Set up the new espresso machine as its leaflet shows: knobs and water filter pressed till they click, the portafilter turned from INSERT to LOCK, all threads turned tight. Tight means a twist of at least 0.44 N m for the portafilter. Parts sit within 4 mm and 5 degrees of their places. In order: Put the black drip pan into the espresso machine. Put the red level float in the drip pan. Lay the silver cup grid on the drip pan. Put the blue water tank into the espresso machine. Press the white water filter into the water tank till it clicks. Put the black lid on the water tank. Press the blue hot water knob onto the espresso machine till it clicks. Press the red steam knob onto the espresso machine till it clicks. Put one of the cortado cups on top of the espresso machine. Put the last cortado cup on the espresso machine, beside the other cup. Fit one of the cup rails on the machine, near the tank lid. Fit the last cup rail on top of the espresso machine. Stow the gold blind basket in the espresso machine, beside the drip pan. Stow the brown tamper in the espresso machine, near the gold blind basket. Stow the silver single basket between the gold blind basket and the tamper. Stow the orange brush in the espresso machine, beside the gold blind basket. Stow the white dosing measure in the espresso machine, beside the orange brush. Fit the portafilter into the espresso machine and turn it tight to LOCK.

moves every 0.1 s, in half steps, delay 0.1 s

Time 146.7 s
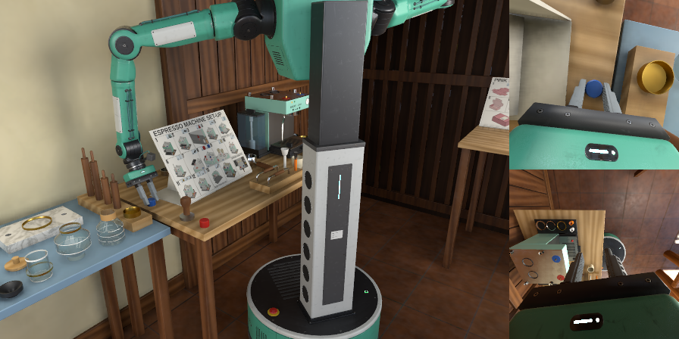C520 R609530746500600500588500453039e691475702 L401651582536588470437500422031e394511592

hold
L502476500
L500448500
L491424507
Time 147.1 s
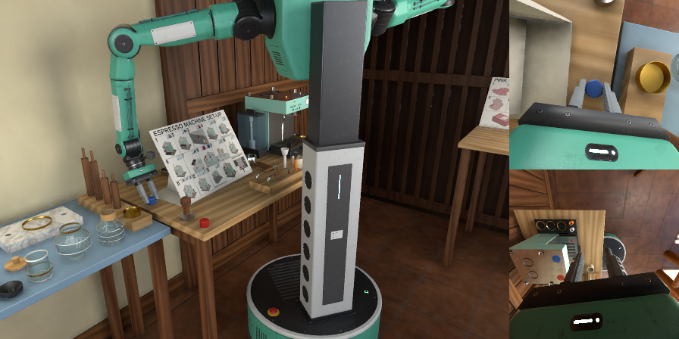C520 R609530747500600500588500453039e691475702 L401647582536588470437500422031e394506589

L484410518
L474402527
L470398532
L467398534
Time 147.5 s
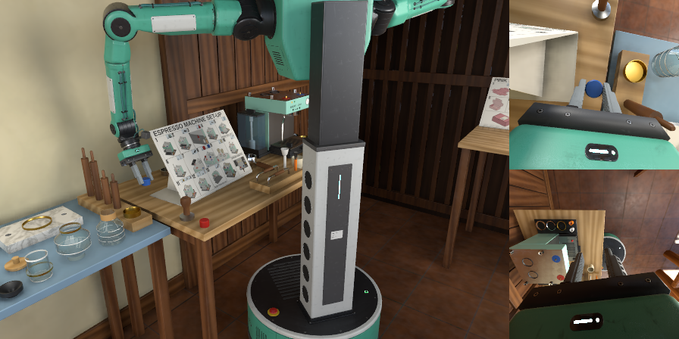C520 R609530746500600500588500453039e691475702 L396627588536588470437500422031e396492577

L467398536e523456448
L471398539e524462451
L478398544
L490400549
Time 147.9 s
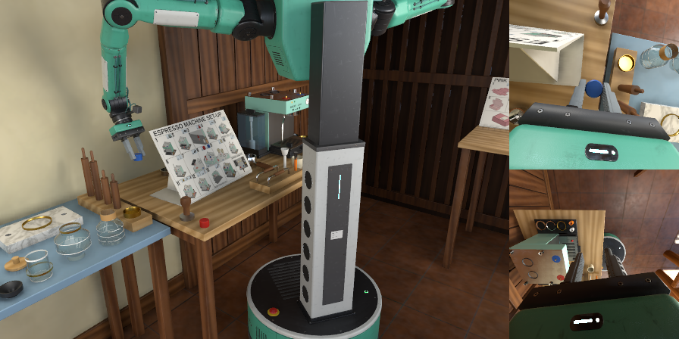C520 R609530746500600500588500453039e691475702 L389606596536589470437499422031e402483567

L503402557
L522412563
L540420568500498498500
L557434572e505502489
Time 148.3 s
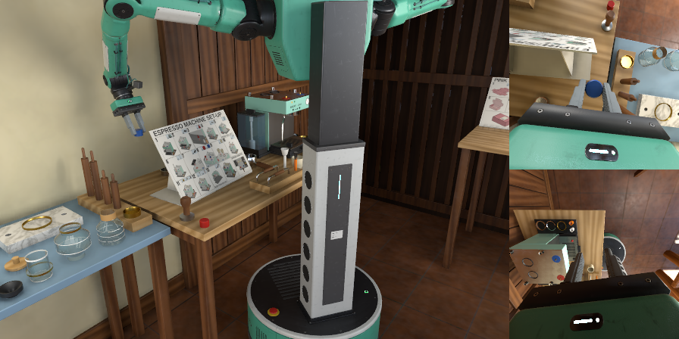C520 R609530747500600500588500453039e691475702 L391590608536589470437499422031e404478563

L569446571500496498500
L580460571
L586472568500496500500
L592480566
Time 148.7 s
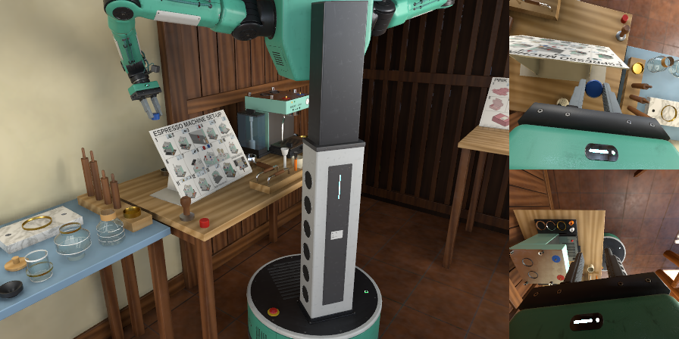C520 R609530746500600500588500453039e691475702 L406580623537588471439499421031e404479563

L593484564500496498500
L591484562
L593486564
L593486564500498500500
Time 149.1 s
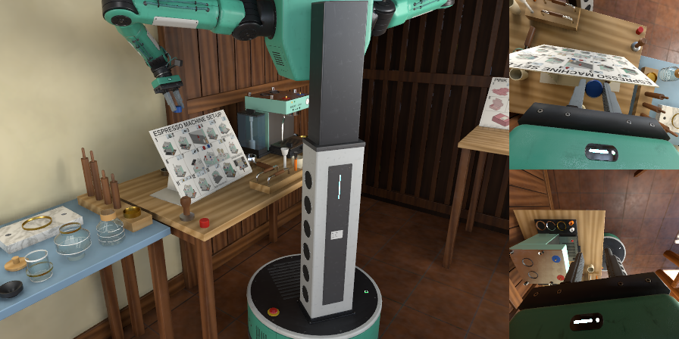C520 R609530747500600500588500453039e691475702 L425576637537588472441499419031e401483569

L593484564500496500500
L593484562
L591486562500496498500
L593486564
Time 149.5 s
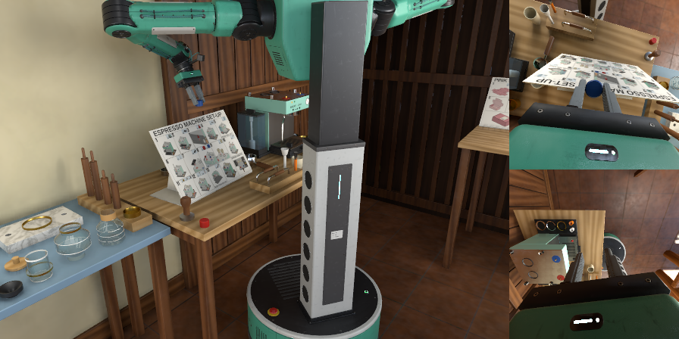C520 R609530747500600500588500453039e691475702 L444574651538588472442499418031e395492581

L591484564502496500500
L593484564502496500500e489554601
L591484562e494546608
L593484562500498500500
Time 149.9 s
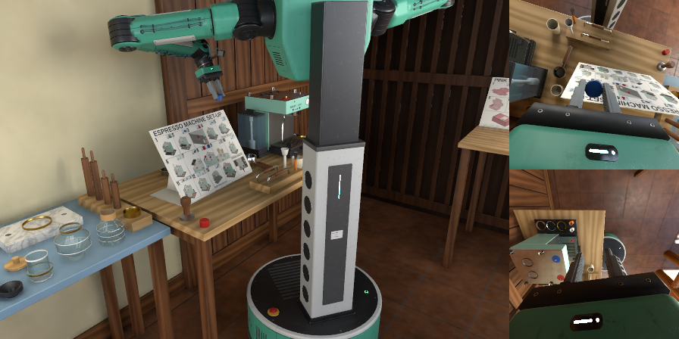C520 R609530747500600500588500453039e691475702 L463571665539588474445499417031e392504600

L591486562500496500500
L591486564
L591484564502496498500
L591484564
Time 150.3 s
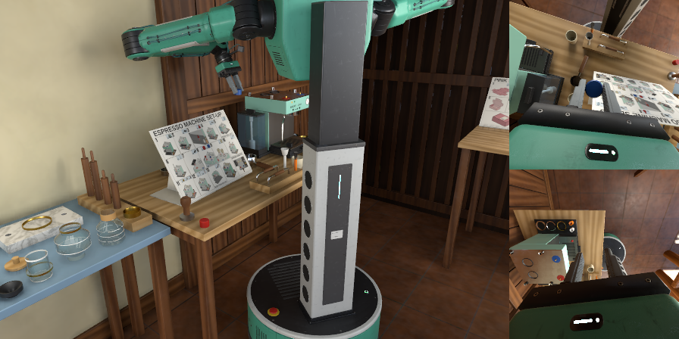C520 R609530747500600500588500453039e691475702 L482568679539588474446499416031e393514625

L591486562
L591486562500496500500e549520617
L591484564
L591484564502496500500
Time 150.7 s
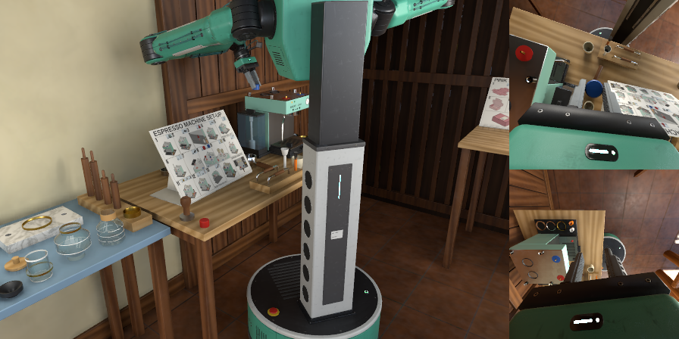C520 R610530747500600500588500453039e692475702 L501565693540588475448499414031e402520650

L593484564
L591486562502496498500
L589488564500496498500
L586492568500494498500
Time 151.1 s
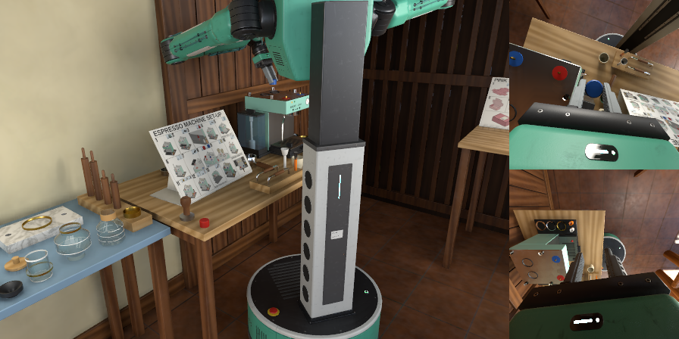C520 R610530747500600500588500453039e692475702 L523562709540588476450499413031e420523676

L584496571502494500500
L581502573502494500500
L579510577502492500500
L572520580502490498500
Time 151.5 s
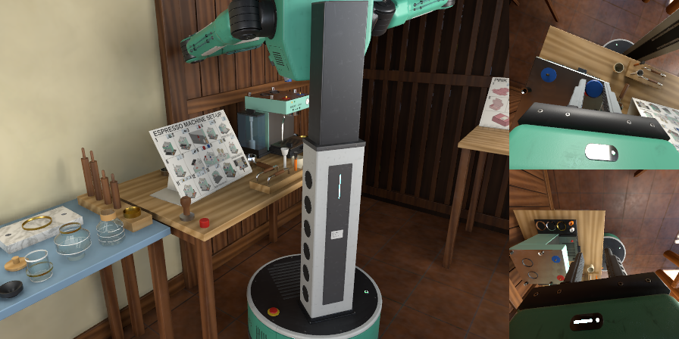C520 R610530747500600500588500453039e692475702 L538562723541588477453499412031e433523688

L562530581502488498500
L550538579502488498500
L537544573502488500500
L521546553502490500500
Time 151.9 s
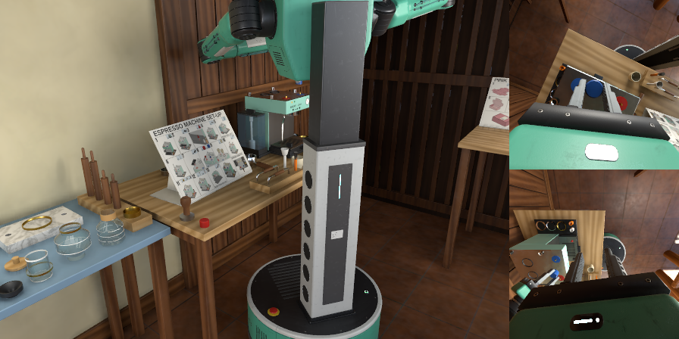C520 R610530747500600500588500453039e692475702 L552571742543588481461499408031e452526698

L508542529
L499526510
hold
hold
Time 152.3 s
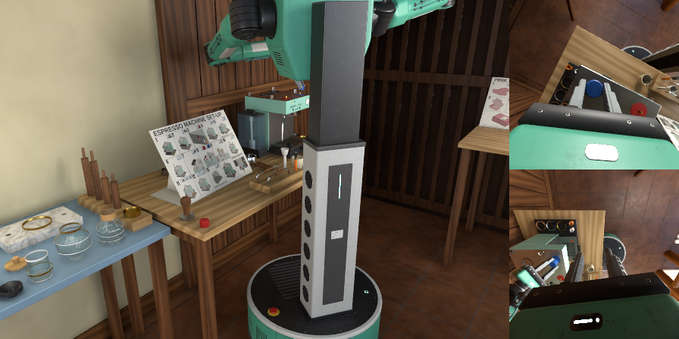C520 R610530747500600499588500453039e692475702 L554577746543588483463500407031e456528699

hold
hold
hold
L497498496
L495498495
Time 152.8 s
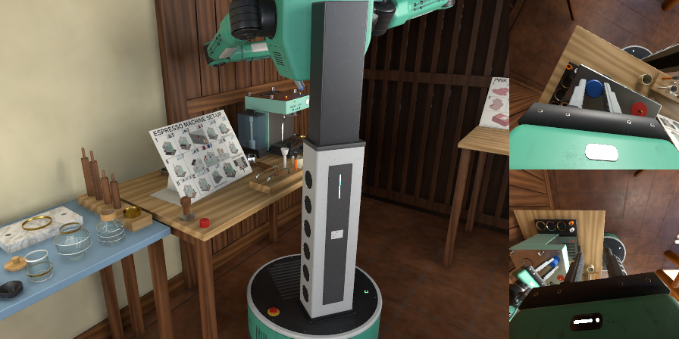C520 R610530747500600499588500453039e692475702 L554577746543589483463500407031e455528699

hold
hold
hold
L499500496
L499504496
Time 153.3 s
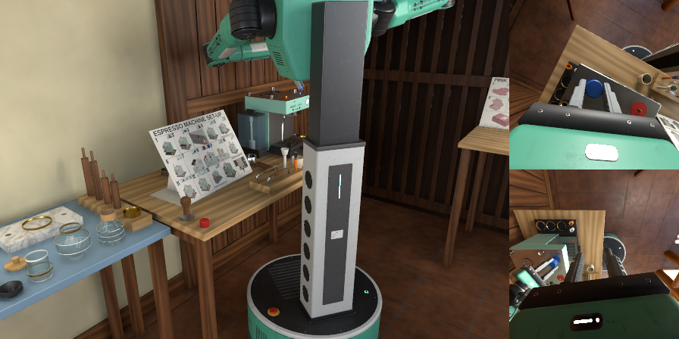C520 R610530747500600499588500453039e692475702 L553577746543588483463500407031e455528698

L499508496
L500510498
L500510498
L498508498
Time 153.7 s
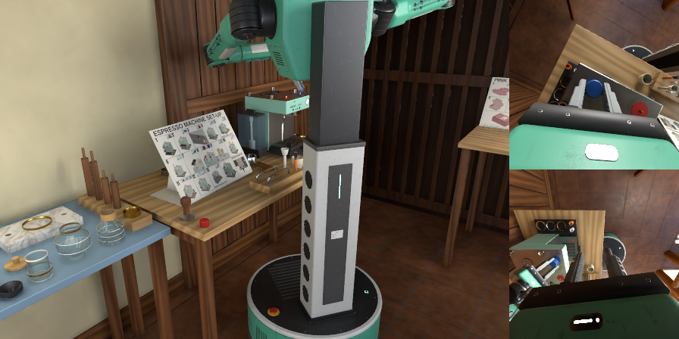C520 R610530747500600499588500453039e692475702 L553579745543588483463500407031e455529698

L498508498500498500500
L498508498
L499510496
L499510496
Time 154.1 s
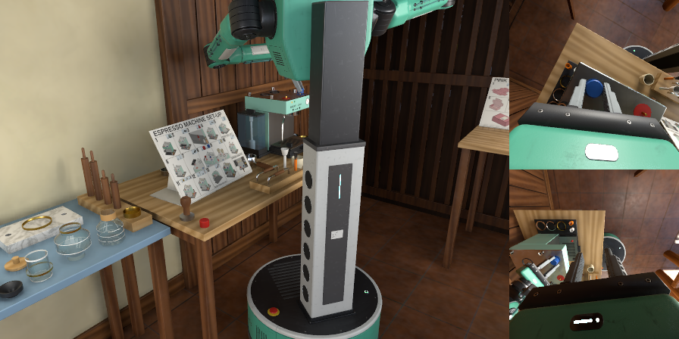C520 R610530747500600499588500453039e692475702 L553581746543588483464500407031e455530698

L498510498
L498510498
L498514498
L498518498
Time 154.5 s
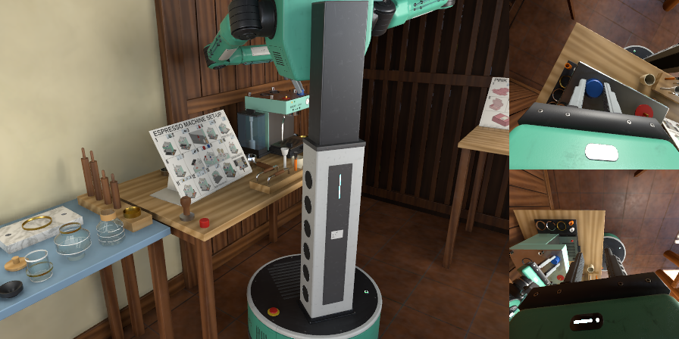C520 R610530746500600500588500453039e692475702 L553582745544588483464500407031e455531697

L498524498
L499526496
L498498500500500500500
hold
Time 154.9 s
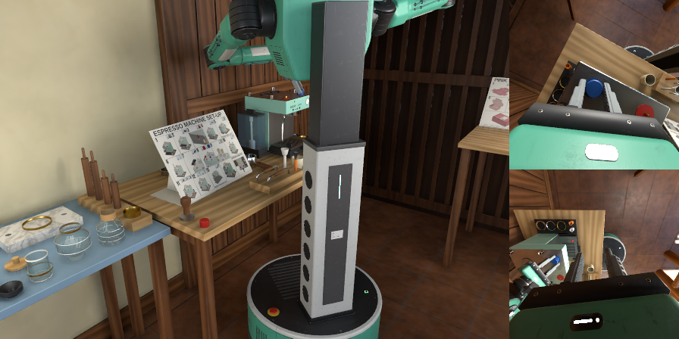C520 R610530746500600500588500453039e691475702 L553582746544588483464500407031e456531697

hold
hold
hold
hold
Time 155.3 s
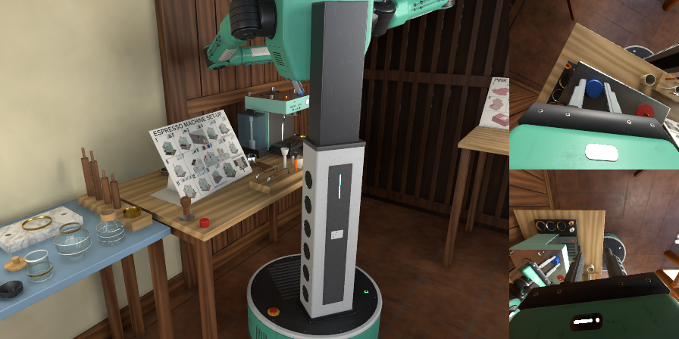C520 R610530747500600499588500453039e691475702 L553582746544588483464500407031e455531697

L498494500
L498492500
hold
L498490500
hold
hold
L499498496
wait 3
L498498498500500500513
hold
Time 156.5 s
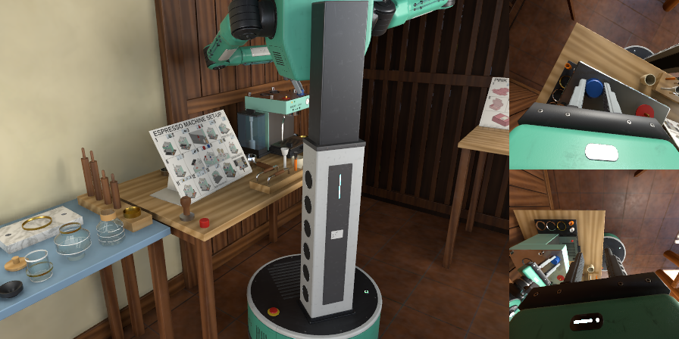C520 R610530747500600499588500453039e692475702 L553582746544588483464500407031e455531697

hold
hold
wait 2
L496492498
L492476501
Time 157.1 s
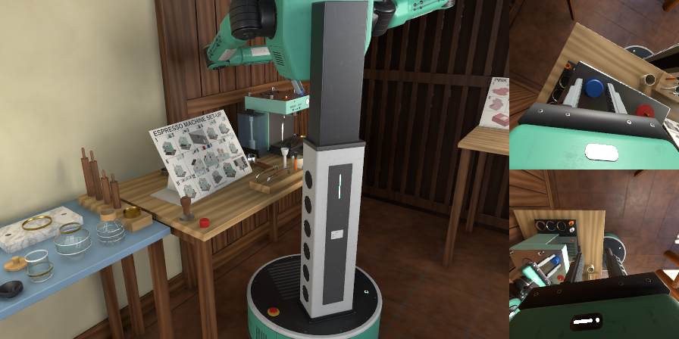C520 R610530747500600499588500453039e692475702 L553582746544588483464500407044e455531697

L483460504
L477450507
L477452507
L486472502
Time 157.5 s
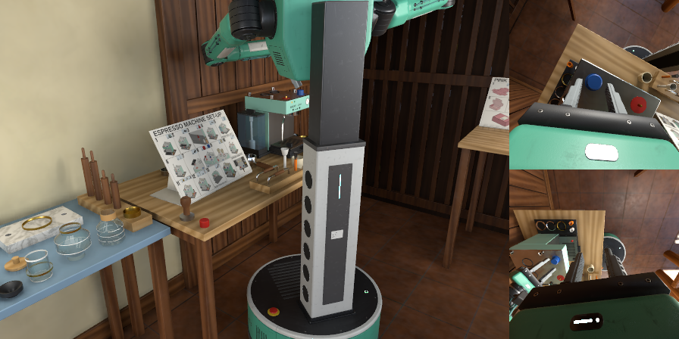C520 R610530747500600499588500453039e692475702 L550574747544588483464500407044e453528698

hold
L498498498
hold
L494496481500502500504
L482496439500506500500
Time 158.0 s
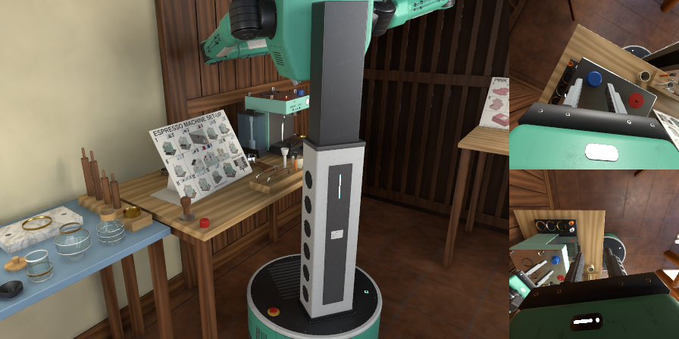C520 R610530747500600499588500453039e692475702 L549572747544588483464500407045e452526698

L468496403500508500500
L462500388500508500500
L462504388500510500500
L464512390500510500500
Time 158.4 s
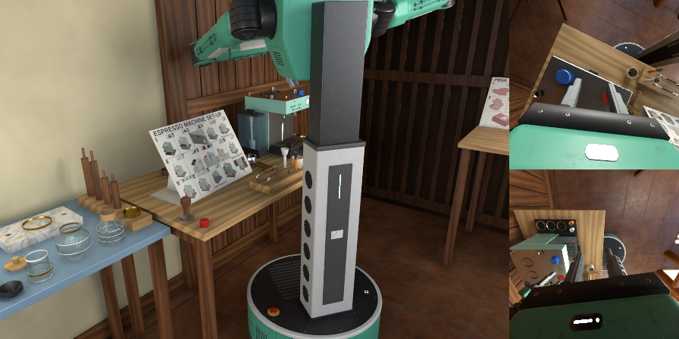C520 R610530746500600499588500453039e692475702 L543572728543588481459500409048e441527692

L465518393500508500500
L466524391498506500500
L463528392498506500500
L463534392498506500500
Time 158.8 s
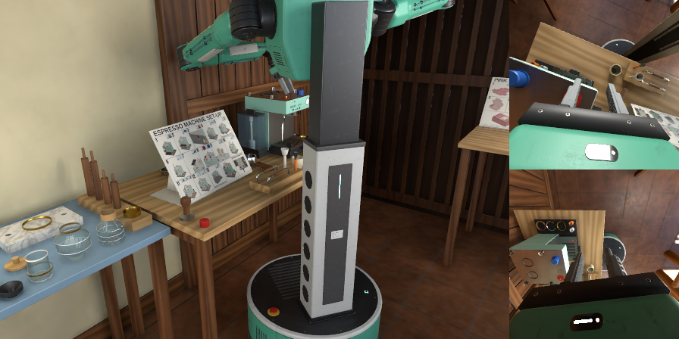C520 R610530747500600499588500453039e692476702 L536576707542588479455501411048e429530681

L463540396500506500500
L464546401
L464548403
L466550405498502500500
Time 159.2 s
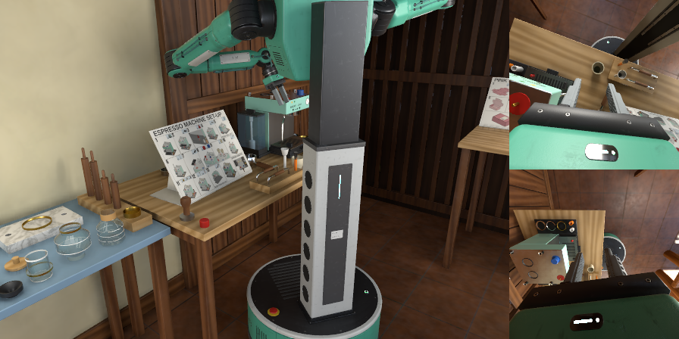C520 R610530747500600499588500453039e692476702 L528586683542588478452501412048e417536664

L466554405
L466554407500504500500
L464554407e467508427
L466554407e469504427
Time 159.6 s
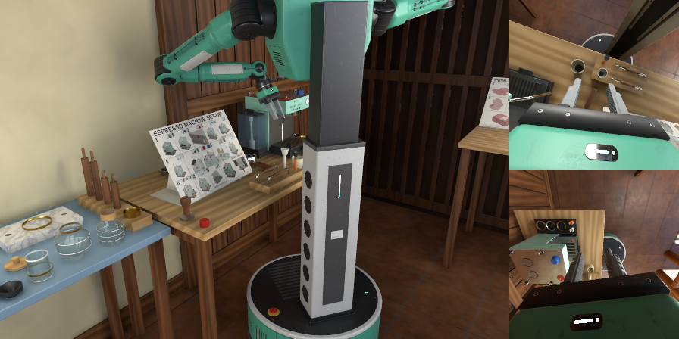C520 R610530747500600499588500453039e692476702 L521596666541588477450500413048e411540652

L466552407500502502500
L464550407
L462550406500502500500
L460548406
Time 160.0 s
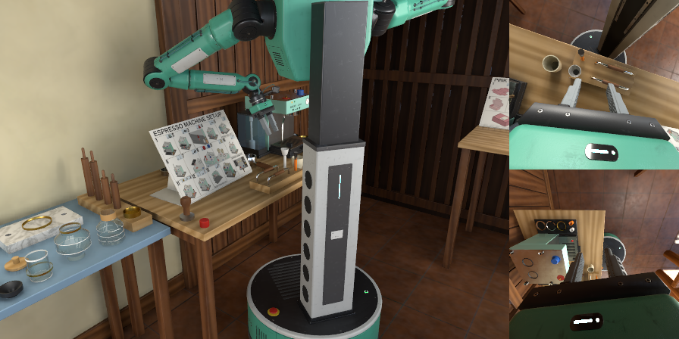C520 R610530747500600499588500453039e692476702 L514607646540588476449500414048e405541636

L456546406500502500500e474476418
L452542405500504500500e476466422
L449538407e478460423
L446534406500502502500e480456423
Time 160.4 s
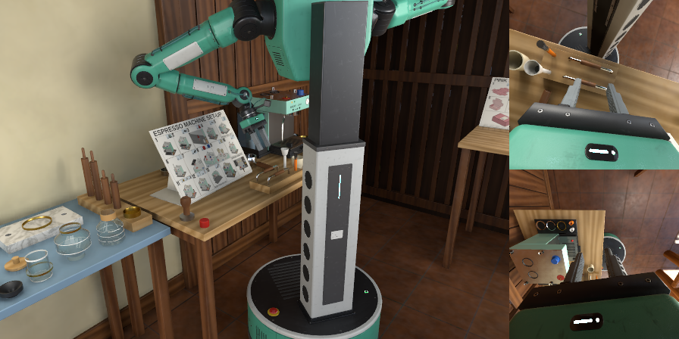C520 R610530747500600500588500453039e691476702 L505616627540588475447500415048e400536617

L444532406500504502500e479450425
L441528408500504500500e484444433
L439524408500504500500
L435522409500504500500
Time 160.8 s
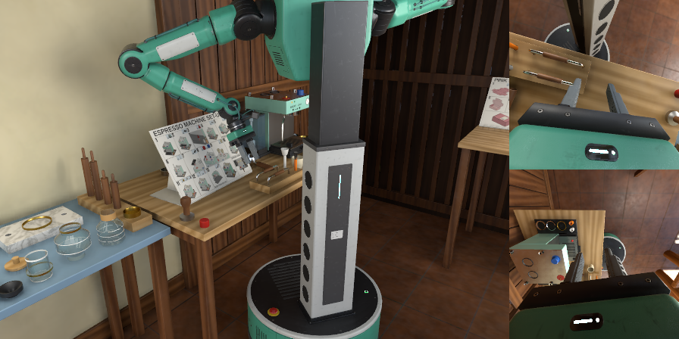C520 R610530746500600500588500453039e691475702 L493623607540588475445500416048e396526602

L435518411500504500500
L433516413500504500500
L431514410500504500500
L431514410500504502500
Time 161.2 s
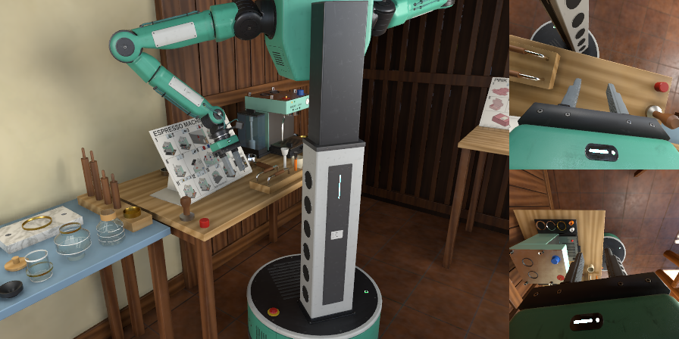C520 R609530746500600500588500453039e691475702 L479627588539588473443501418048e395513590

L433512411500504502500
L433512413500506500500
L431514410
L431514412500504500500
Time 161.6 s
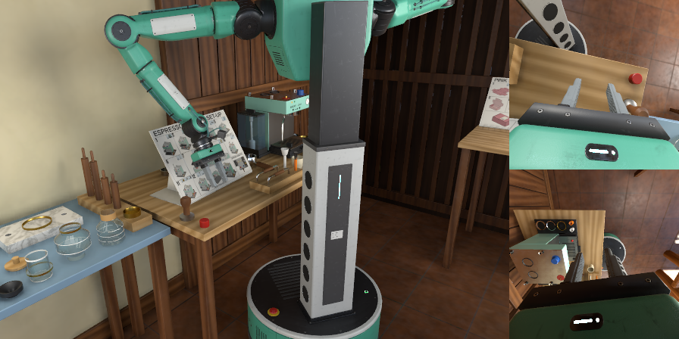C520 R609530746500600500588500453039e691475702 L465629570538588472440500420048e395503583

L433516413500504500500
L440520418500504502500
L457524430500504502500
L482532451
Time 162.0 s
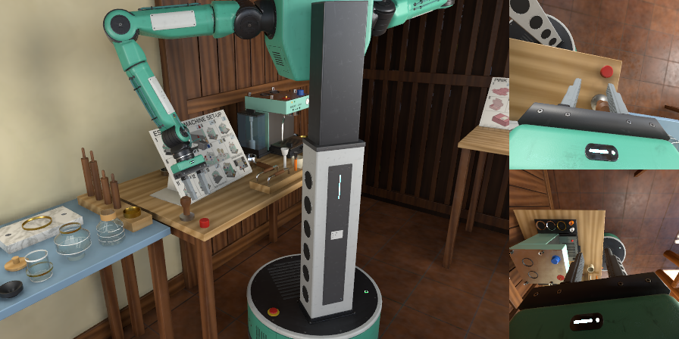C520 R609530746500600500588500453039e691475702 L451633552537588471438500421048e395500582

L497532473500502500500
L504520488
hold
hold
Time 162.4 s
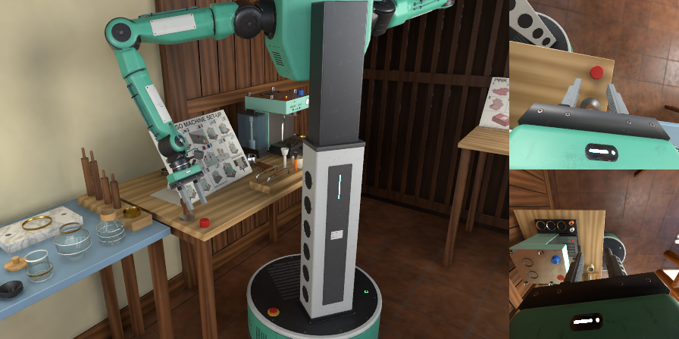C520 R609530747500600500588500453039e691475702 L450638547537588471437500422048e395506583

hold
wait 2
L504500501
hold
hold
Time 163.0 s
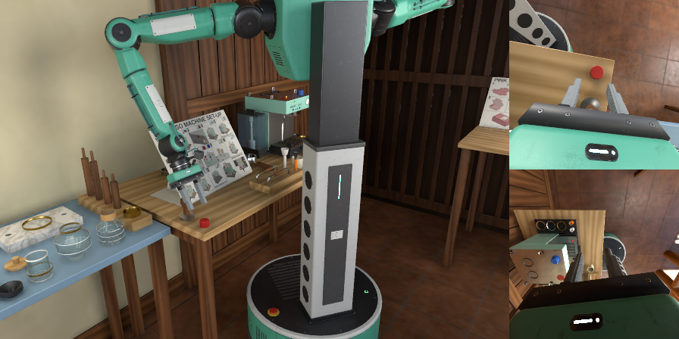C520 R609530746500600500588500453039e691475702 L450638547537588471437500422048e395506583

hold
L499482496500490502500
L495464493502480502500
L491456491502476502500
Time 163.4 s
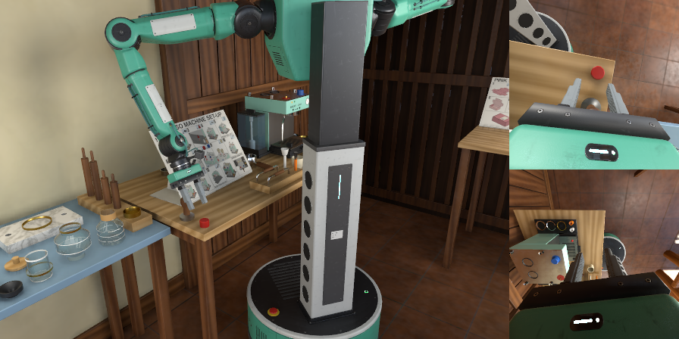C520 R609530747500600500588500453039e691475702 L450637547537588471439500421048e395505582

L491456491504476502500
Re500498500 L495460489503472504500e507452477
L497466490503466504500e510456467
L499468492503458504500e512460467
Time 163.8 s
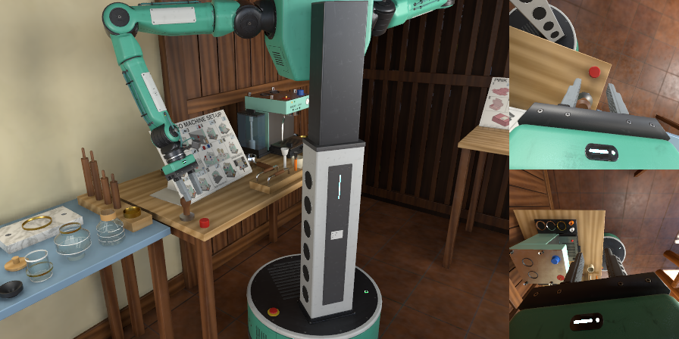C520 R609530747500600500588500453039e691475702 L448628546539590481456500410048e396493578

L500464488501454504500e508466483
L496464485501446506500e502474498
L494466487501440508500e499480504
L494470487501436510500e496500512
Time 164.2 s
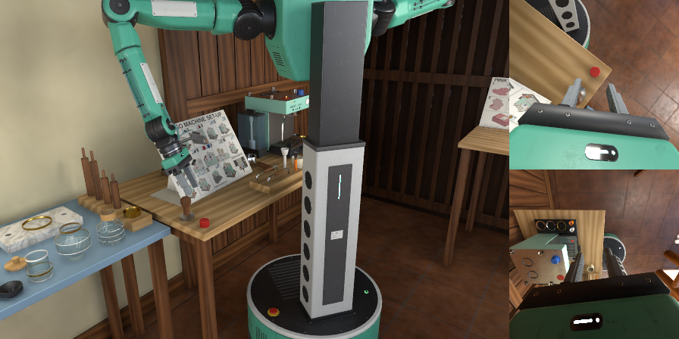C520 R609530746500600500588500453039e691475702 L447621544540591494486500401048e397487575

L496478485499434510500e491514521
L500490484499434510500e491538519
L506506483497434510500e492554513
L514526482495434507500e497578508
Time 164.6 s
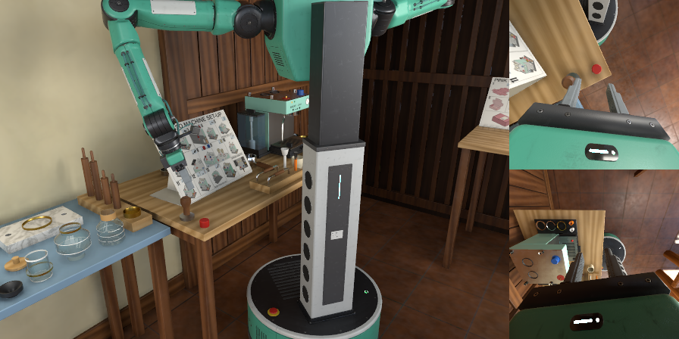C520 R609530747500600500588500453039e691475702 L446617541530595512538500408048e396493579

Re500500500 L522548483495436507500e504594499
L528568487497448506500e514598486
L532576488495458505500
L525570497498474504500
